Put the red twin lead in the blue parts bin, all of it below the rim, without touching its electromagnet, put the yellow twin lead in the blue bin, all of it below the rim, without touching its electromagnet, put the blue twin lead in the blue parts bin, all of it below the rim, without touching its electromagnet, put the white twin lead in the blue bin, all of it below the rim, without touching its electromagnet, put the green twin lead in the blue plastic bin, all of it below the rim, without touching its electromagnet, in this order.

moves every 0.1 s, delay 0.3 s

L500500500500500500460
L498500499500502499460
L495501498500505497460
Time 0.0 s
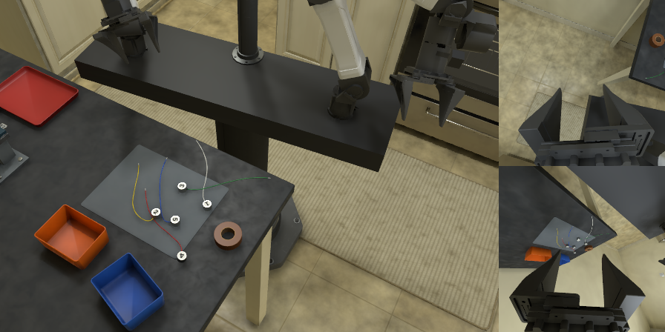C552 R437669461536579451593472523075 L583669408481583447402483509075

L489503497500511493473
L481506495499519489500
L474508493499526485500
L470509491499531482500
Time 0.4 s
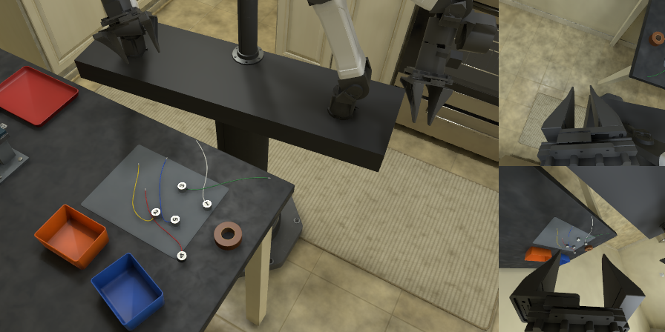C552 R437669461536579451593472523075 L582669408480583448402485513020

L467509490499533481500
L465509489499535480500
L464509489499534480500
L464509488499534480500
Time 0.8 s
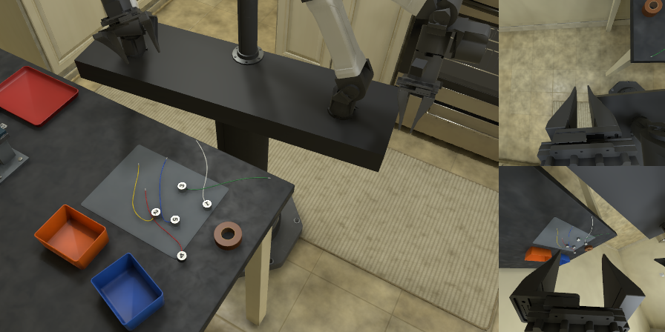C552 R437669461536579451593472523075 L572672405480587454411504546020

L463509488499534480500
L463510489499534480500
L462509490498534480500
L463508490498534481500
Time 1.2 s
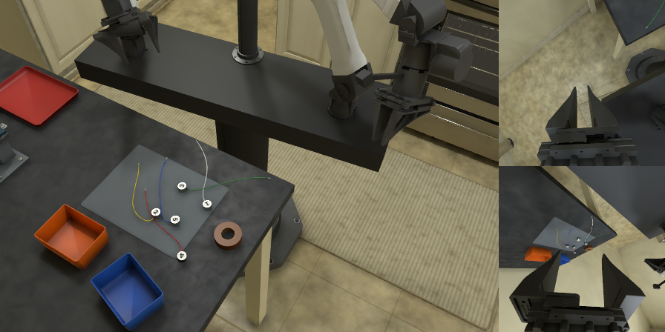C552 R437669461536579451593472523075 L559676400484591462444523579020

L460509488499532482500
L456510486499529482500
L450511484499526484500
L445513483499523486500
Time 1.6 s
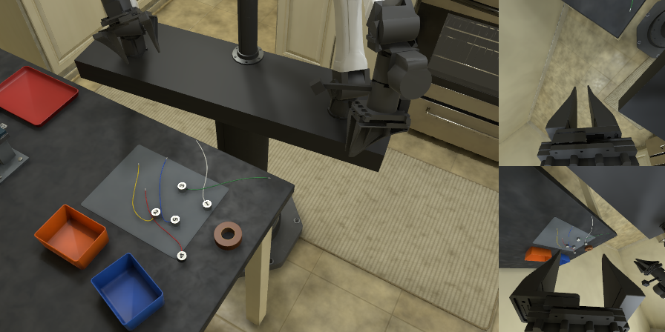C552 R437669461536579451593472523075 L545679396492594466492533594020

L441514482499521488500
L438513483499520488500
L438513483499520488500
L438515481499520488500
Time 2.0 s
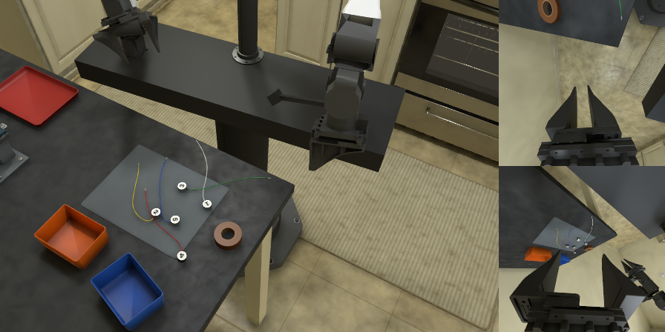C552 R437669461536579451593472523075 L527684391500595467531531590020

L439517481499520489500
L439517482499520489500
L437516483499521489500
L436516483499521488500
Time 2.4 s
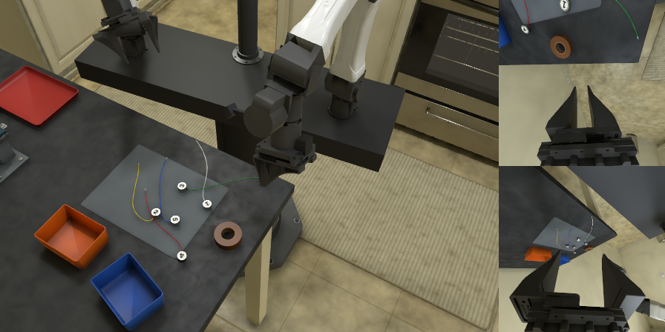C552 R437669461536579451593472523075 L504689384505594466558525578020

L437517484500520488500
L439519485500520487500
L443519487500520488500
L448518489500518489500
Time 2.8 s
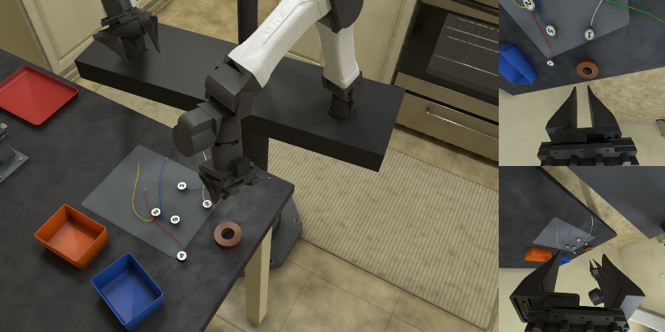C552 R437669461536579451593472523075 L481694377509592462579516559020

L459515493501514491500
L472510495500510493500
L485505497500506496500
hold
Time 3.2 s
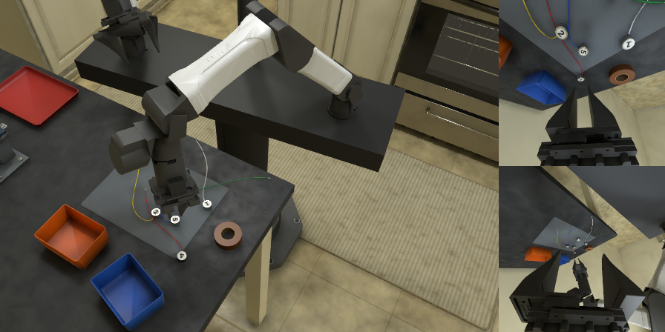C552 R437669461536579451593472523075 L460700371513591460592504539020

L496500499
hold
hold
L500508500
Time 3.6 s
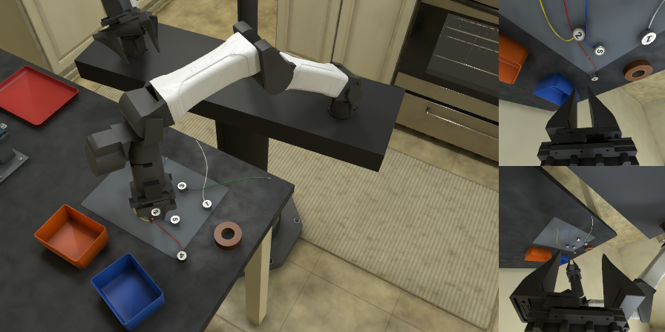C552 R437669461536579451593472523075 L455701370515590460595499533020

L504516502
L507523506501501496500
L507524505501501496500
L508523502500500497500
L506525503500501497500
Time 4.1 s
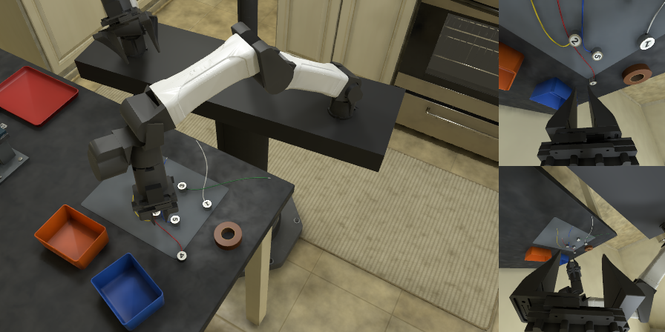C552 R437669461536579451593472523075 L455703370514590459594501533020

L507525503
L504518502501500498500
L502514501
L502513502
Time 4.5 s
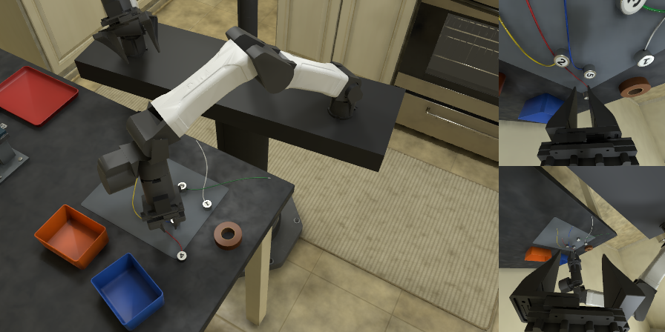C552 R437669461536579451593472523075 L457713372517590460595496532020

L503514502
L503515502
L502517502
L502519503501500498480
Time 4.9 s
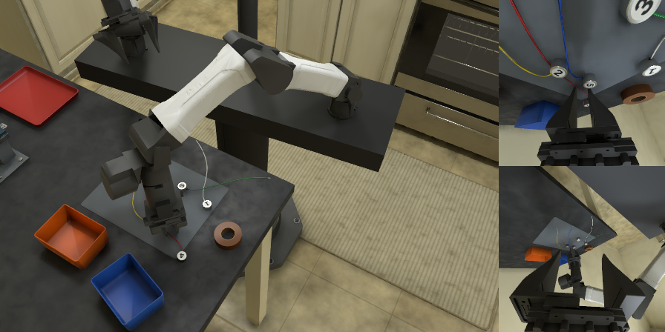C552 R437669461536579451593472523075 L458717372518590460595495532020

hold
L502520502
hold
hold
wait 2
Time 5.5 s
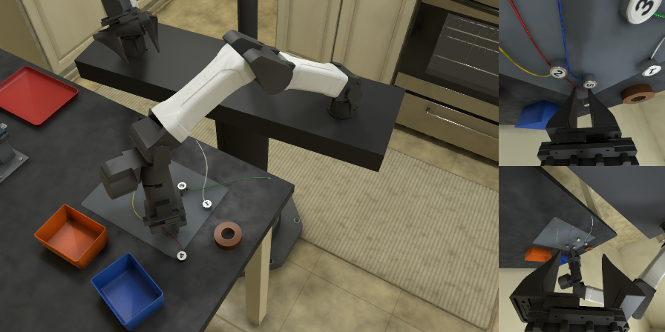C552 R437669461536579451593472523075 L458717372518590460595495532020

hold
L505515503
L506508501502500498500
L507498499501500500500
L509488494501500501500
L510482491500500502500
L508480490499500504500
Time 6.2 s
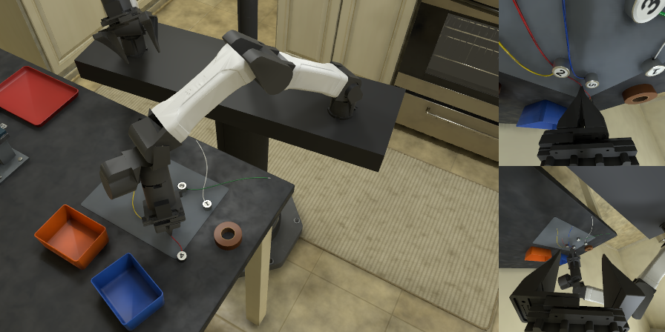C552 R437669461536579451593472523075 L458716371517590459595497532000

L504484493
hold
L499495498499500501500
hold
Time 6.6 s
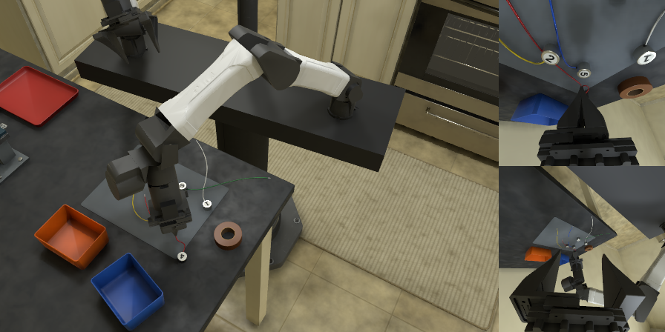C552 R437669461536579451593472523075 L461712369515590460595498532000

L500494497
L501492495498501501500
L502488491498502501500
L506482483496505500500
L510476476495507499500
L511471474492510499500
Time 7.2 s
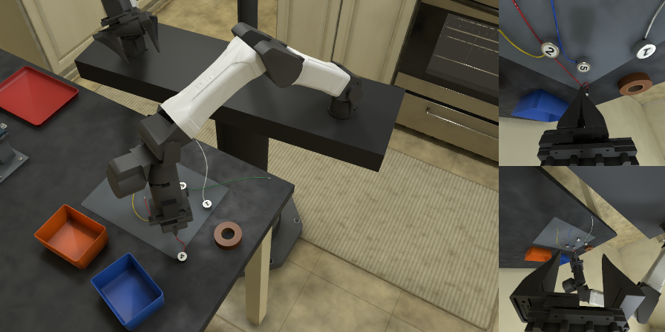C552 R437669461536579451593472523075 L461711368514590459595499531000

L510470476491512499500
L506467483490514500500
L504465490489515500500
L501461495489516500500
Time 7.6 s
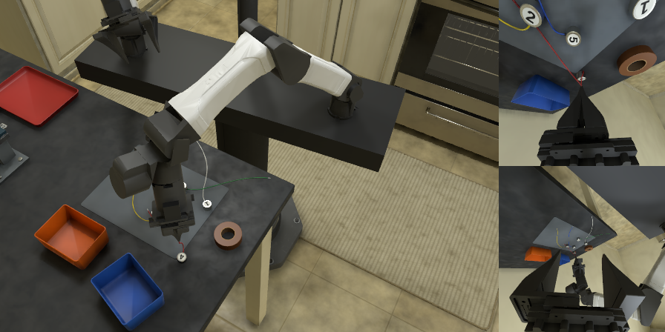C552 R437669461536579451593472523075 L465704360511587452598499521000

L501456496489516500500
L497452496488517500500
L494451496488517501500
L487456493488517502500
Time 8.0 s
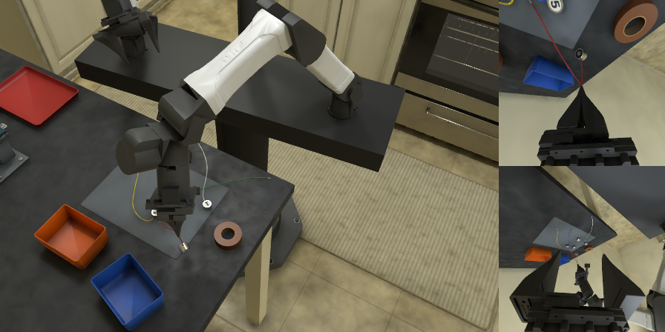C552 R437669461536579451593472523075 L465692357500580440600501501000

L480464491489516503500
L473473488490516503500
L467478483491515504500
L461479478490515505500
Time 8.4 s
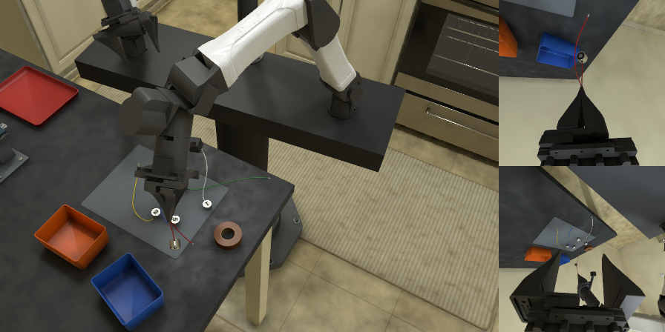C552 R437669461536579451593472523075 L462676355485571431598501480000

L458481476490516505500
L460485476490515504500
L462489479491515504500
L469492481492512504500
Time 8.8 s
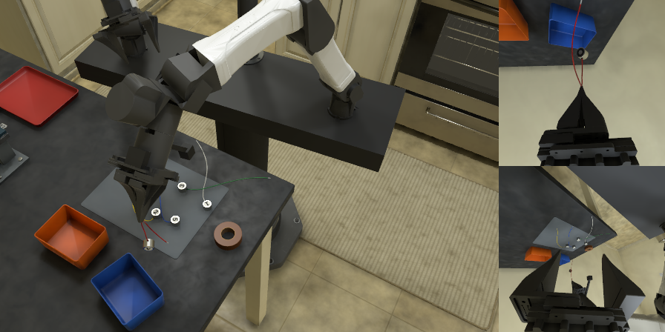C552 R437669461536579451593472523075 L451668348469562428592501461000

L475493485494510503500
L483493488495506503500
L489492490496504502500
hold
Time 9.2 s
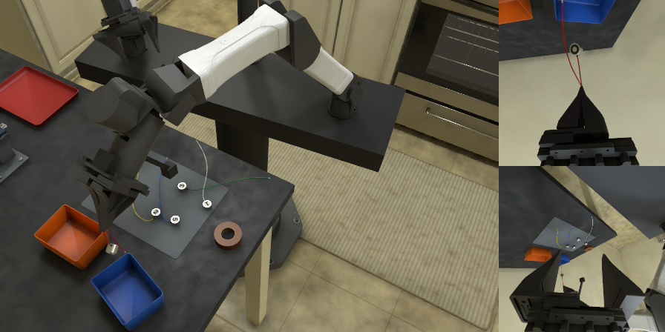C552 R437669461536579451593472523075 L438665341454553429584500445000

hold
hold
hold
hold
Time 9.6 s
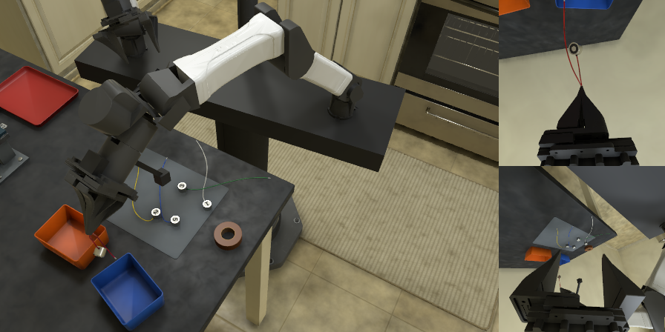C552 R437669461536579451593472523075 L434663339449550430581500441000

hold
hold
hold
hold
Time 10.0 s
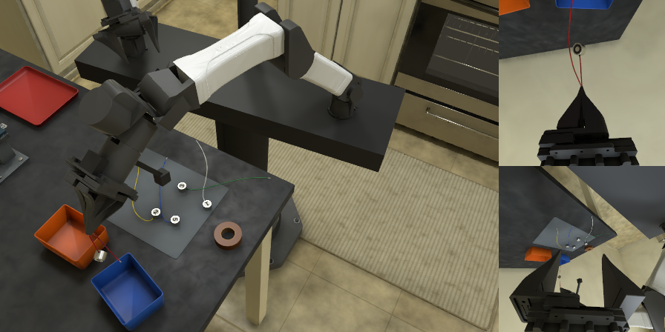C552 R437669461536579451593472523075 L434663339449550430581500441000

hold
hold
hold
hold
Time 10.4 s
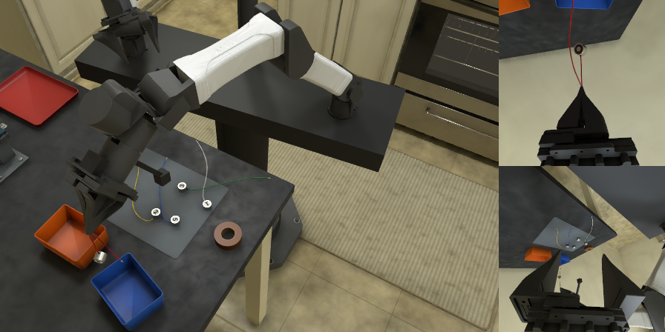C552 R437669461536579451593472523075 L434663339449550430581500441000

hold
hold
hold
hold
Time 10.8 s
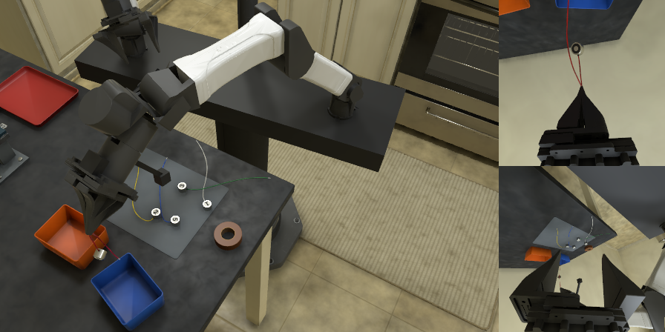C552 R437669461536579451593472523075 L434663339449550430581500441000

hold
hold
hold
hold
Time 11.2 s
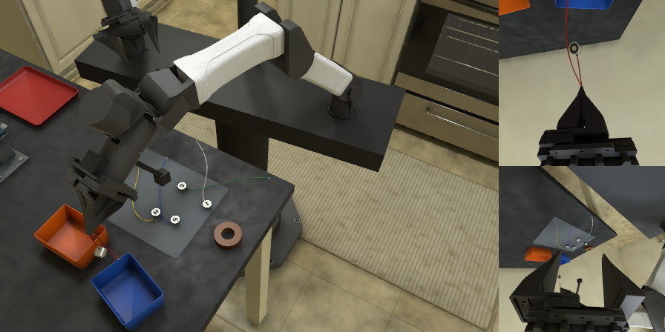C552 R437669461536579451593472523075 L434663339449550430581500441000

hold
hold
hold
hold
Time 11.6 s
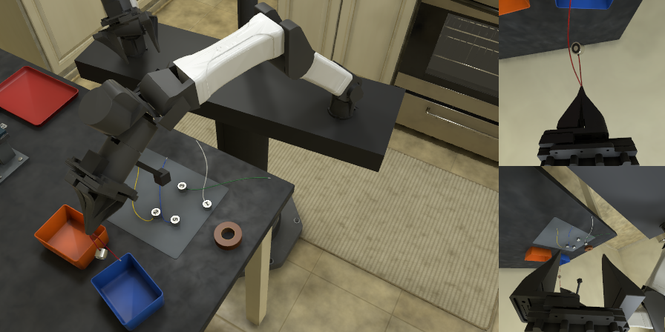C552 R437669461536579451593472523075 L434663339449550430581500441000

hold
hold
hold
hold
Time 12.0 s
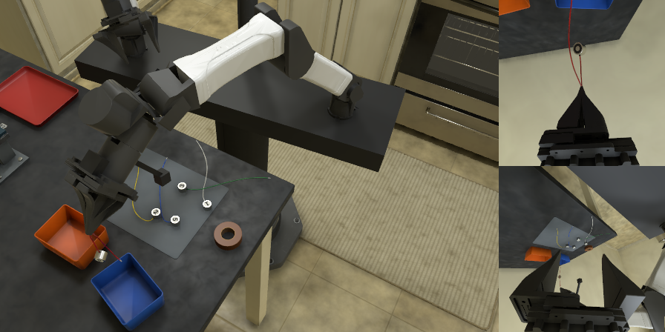C552 R437669461536579451593472523075 L434663339449550430581500441000

hold
hold
hold
hold
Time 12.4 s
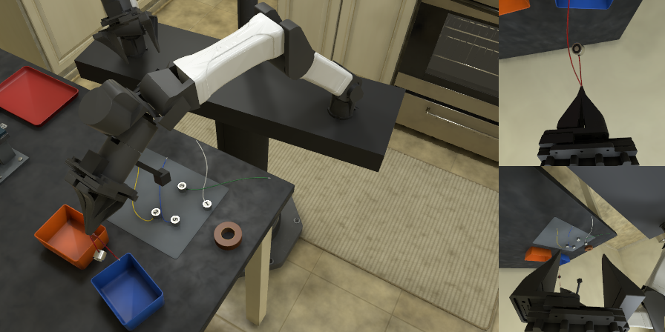C552 R437669461536579451593472523075 L434663339449550430581500441000

hold
hold
hold
hold
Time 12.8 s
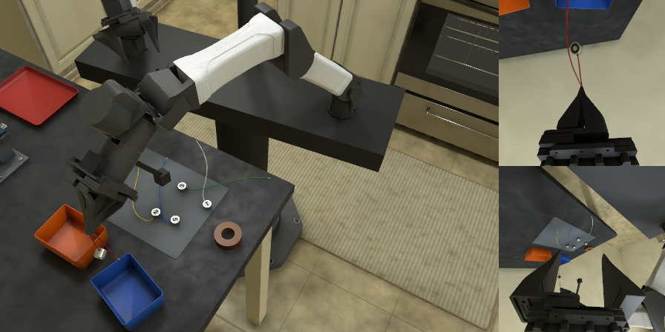C552 R437669461536579451593472523075 L434663339449550430581500441000

hold
hold
hold
hold
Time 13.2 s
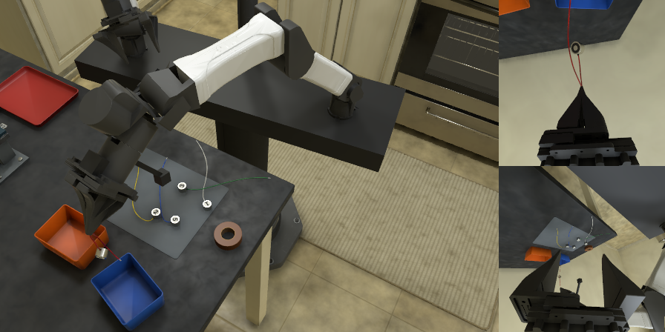C552 R437669461536579451593472523075 L434663339449550430581500441000

hold
hold
hold
hold
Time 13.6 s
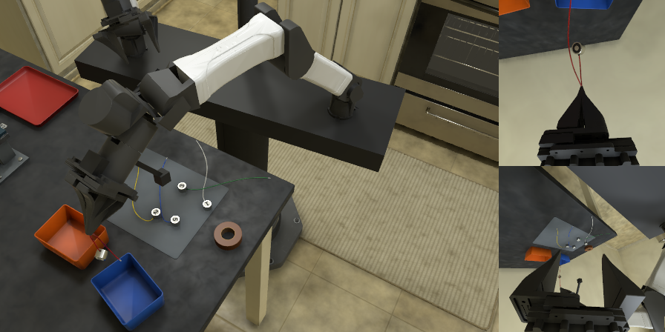C552 R437669461536579451593472523075 L434663339449550430581500441000

hold
hold
hold
hold
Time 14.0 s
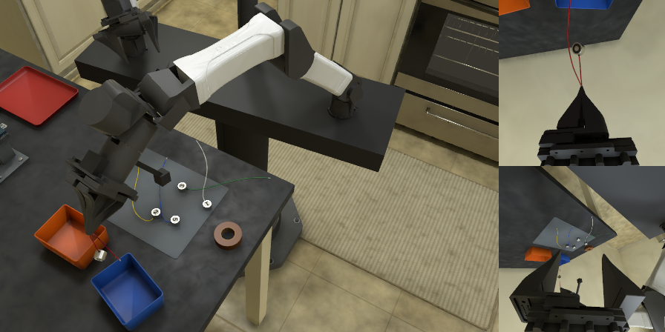C552 R437669461536579451593472523075 L434663339449550430581500441000

hold
hold
hold
hold
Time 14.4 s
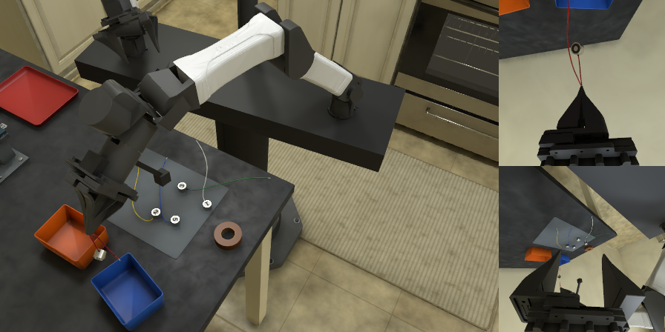C552 R437669461536579451593472523075 L434663339449550430581500441000

L500502497
L500504497
L502508496500501501500
L503510496
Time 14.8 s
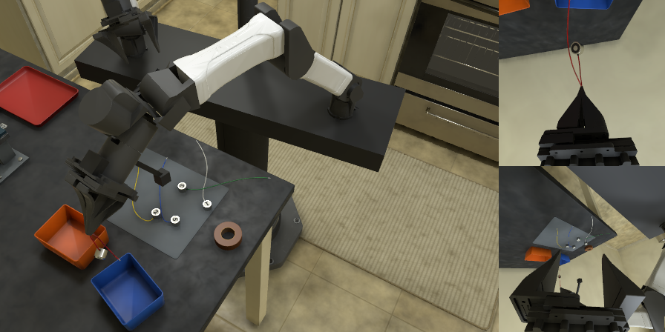C552 R437669461536579451593472523075 L434663339449550430581500441000

L504513496500502500500
L503513498500502500500
L502517501500502500500
L500522505501501499500
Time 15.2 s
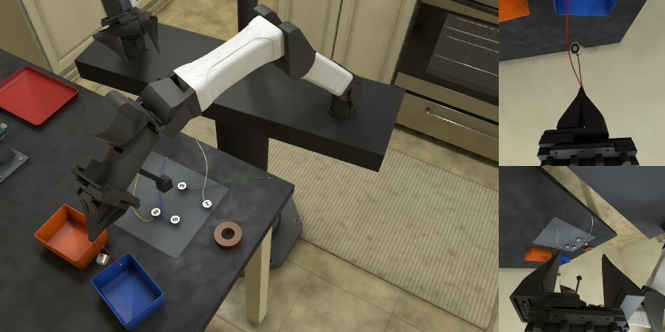C552 R437669461536579451593472523075 L435668338449551431581500441000

L500526508502501498500
L499527509502500498500
L497531511503500498500
L496534512504500498500
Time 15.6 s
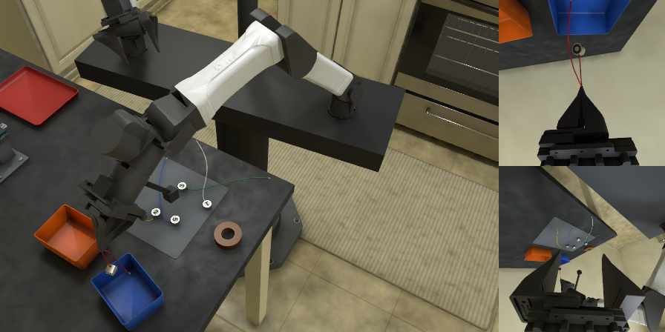C552 R437669461536579451593472523075 L436678340449554433579500439000

L496535510505501497500
L498536507506500495500
L502534501507500494500
L505529495507500494500
